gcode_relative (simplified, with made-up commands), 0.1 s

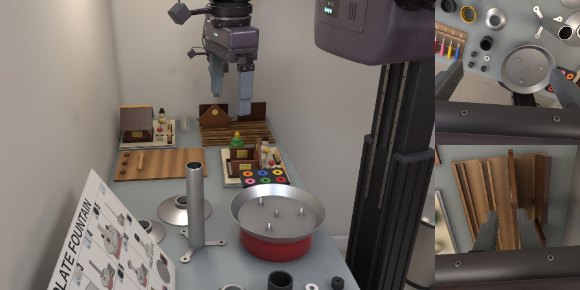R 211 -587 166, 0 0 -100, -27 -96 0, 24. L 474 169 427, 0 0 -100, 0 -100 0, 110. Base. Camera 741 804 665, -32 -84 -43, -93 36 0

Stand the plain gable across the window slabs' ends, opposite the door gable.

T1 G91 G1 X0.4 Y-3.1 Z-3.0
